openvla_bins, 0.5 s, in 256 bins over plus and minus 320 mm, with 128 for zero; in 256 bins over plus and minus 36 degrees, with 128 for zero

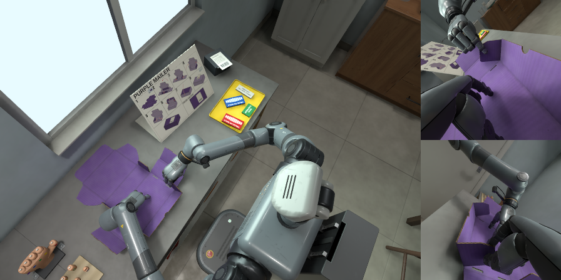R -176 192 1187, -28 59 75, -69 42 -59, 0, tips 15 37 123, 24 54 125, 6 45 63, -14 43 56. L -317 290 1191, -13 35 93, -54 76 -37, 64, tips 17 10 122, 28 -97 126, 6 -44 75, -13 -40 67. Camera 1232, 6 -44 -90

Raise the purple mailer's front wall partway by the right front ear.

128 128 128 128 127 128 57 128 121 128 129 136 128 128 128 131 128 127 131 128 128 128 128 128 128 131 128 128 128 128 128 128 128 128 128 128 128 128
